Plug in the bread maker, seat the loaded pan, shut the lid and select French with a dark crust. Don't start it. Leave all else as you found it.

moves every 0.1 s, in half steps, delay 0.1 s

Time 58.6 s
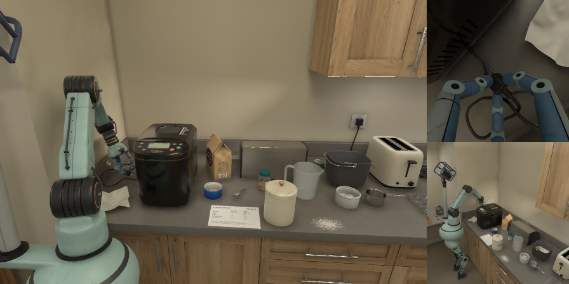C522 R389655542532594490406530486022t500483646i518507645m482510646e383543481

R500472502513536508500
R500472502511536508500t500516492i478491489m521488488
R500472502511536508500t500518490i476490486m524487485
R497472504511536506500t500520489i473488484m526485483
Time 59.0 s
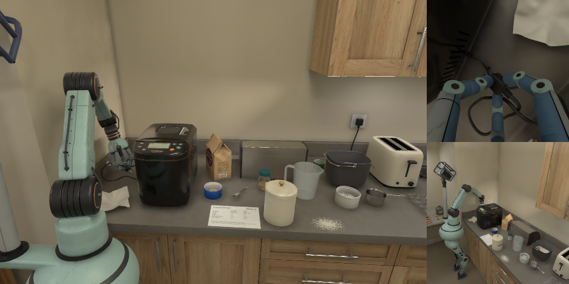C522 R388649543524597491404525514022t500483646i518507645m482510646e386539477

R497470504509536505500t500521488i472487483m527485482
R499468506507536505500
R501466508507536505500
R499464510505536505500
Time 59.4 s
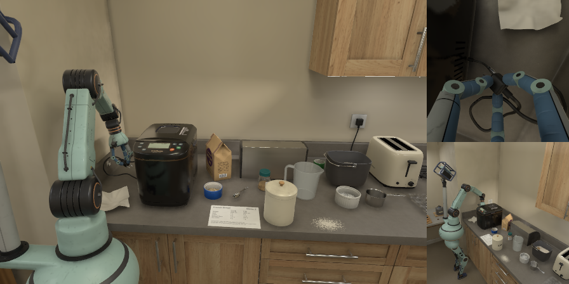C522 R388643544519598491410521538022t500483646i518507645m482510646e387538475

R499462510503538505500
R498464512504538503500
R498462514504538503500
R500462514503536505500
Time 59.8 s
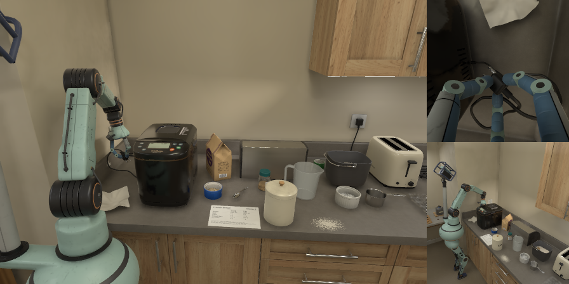C522 R387634546514599490426517565022t500483646i518507645m482510646e389537474

R500464512501536504500
R500466512502538502500
R498466514502538502500
R500468514502538502500
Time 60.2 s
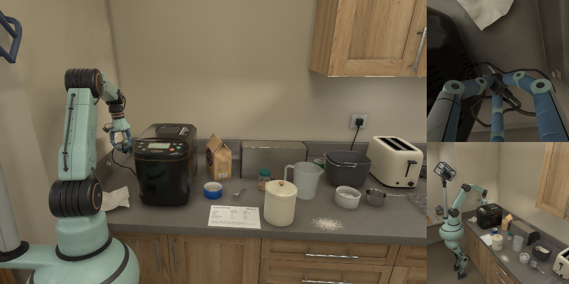C522 R387626549508599488447515583022t500483646i518507645m482510646e390537474

R502472514502538502500
R504474517500538502500
R502476516500538502500
R502478516500538502500
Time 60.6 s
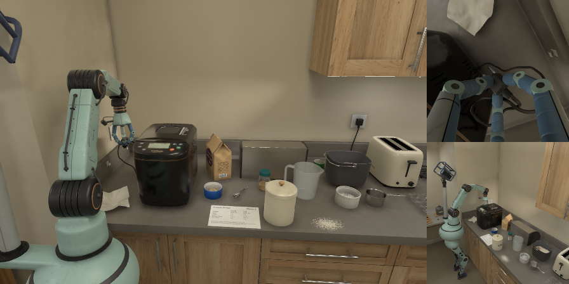C522 R387620553503599486472514595022t500483646i518507645m482510646e391538477

R504482517500536500500
R506484519498538500500
R506486519498538502500
R506486519498538502500
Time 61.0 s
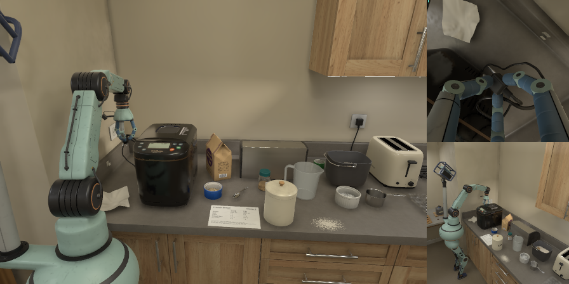C522 R388617556499599484500516599022t500483646i518506645m482510646e392541480

R506486517498538500500
R508486517498538500500
R506488517498536502500
R506488519498538502500
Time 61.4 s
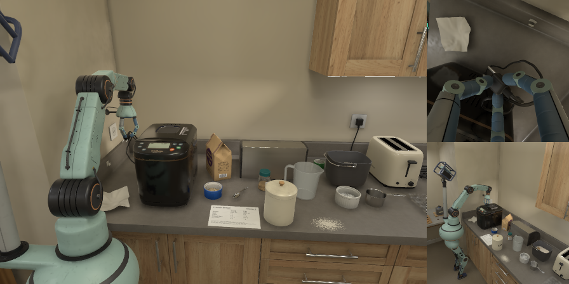C522 R389614560493598484527518595022t500483646i518506645m483510646e394544484

R506488519496538501500
R503490521495538503500
R503494521497538504500
R501496522497536506500
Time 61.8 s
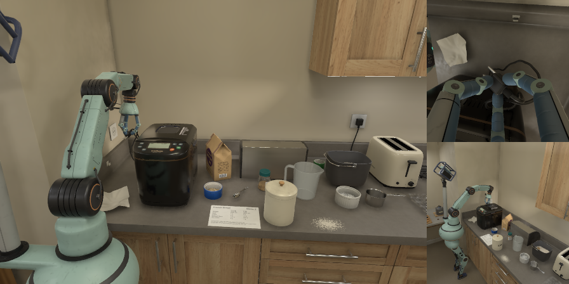C522 R390612565487598483553521582022t500483646i518506645m482510646e396548488

R501496522497536508500
R499498524495536509500
R497502526496536512500
R496506528496536514500
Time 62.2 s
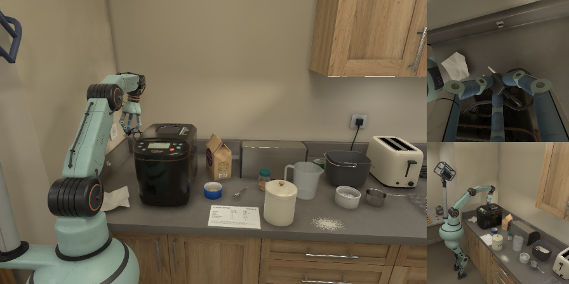C522 R389611569477596484569527567022t500483646i518506645m482510646e398552492

R495506525496534516500
R492508527498532518500
R494510527498534518500
R494510527498534518500
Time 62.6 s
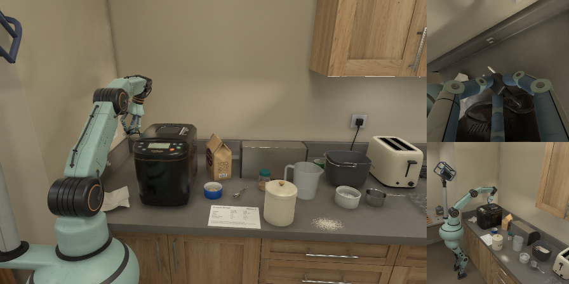C522 R387613575462592489580538547022t500483646i518506645m482510646e401557495

R492510527498534518500
R490510529496534516500
R490512531496534518500
R483516538498532518500
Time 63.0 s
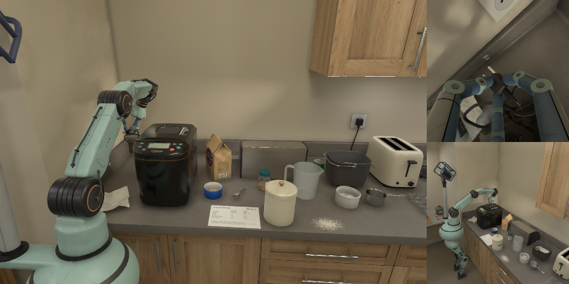C522 R385615583448585499583551522022t500483646i518506645m482510646e405560497

R478520545500532518500
R469522552500528514500
R464524556500524512500
R462524555501516510500
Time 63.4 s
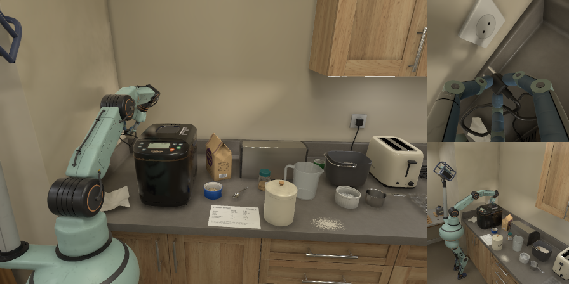C522 R379620594440579510580560504022t500483646i518506645m482510646e405566501

R465524552501510506500
R470520544501508504500
R475514533501506504500
R485508518502504502500
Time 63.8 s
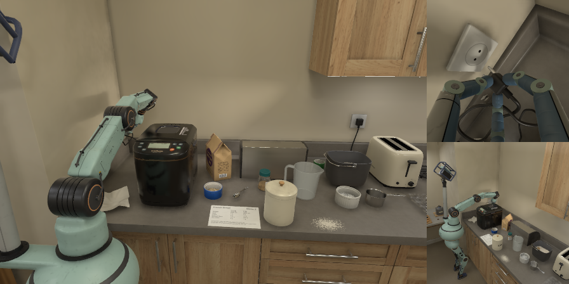C522 R372624603437577514577563499022t500483646i518506645m482510646e403580508

hold
hold
hold
R494498501
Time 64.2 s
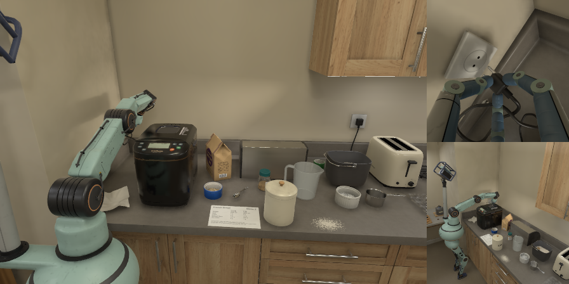C522 R371624604437576515577564499022t500483646i518506645m482510646e402581508

R486498502
R482498502498502498500
R482498502
R480496501
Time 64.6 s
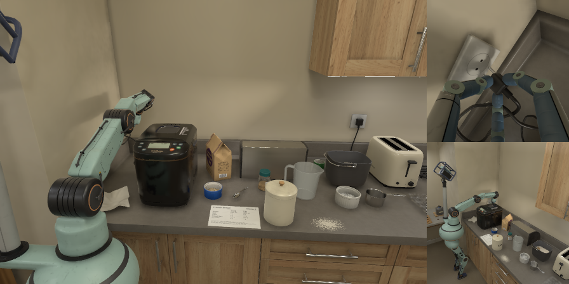C522 R368624605438577515578563498022t500483646i518506645m482510646e400581509

R482498502
R490498503
hold
hold
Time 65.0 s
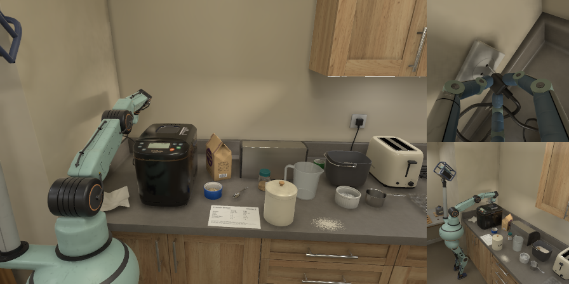C522 R365624605438577515578563498022t500483646i518506645m482510646e399582509

hold
R498498498
hold
R496498499
